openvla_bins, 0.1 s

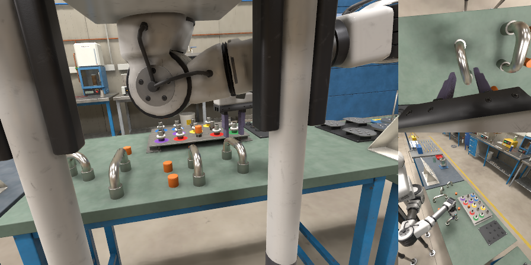R 110 -2 683, 6 96 29, -94 15 -29, 42. Base. Camera 313, -6 -96 -29

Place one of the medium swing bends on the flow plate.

128 135 130 128 128 128 97 128 128 128
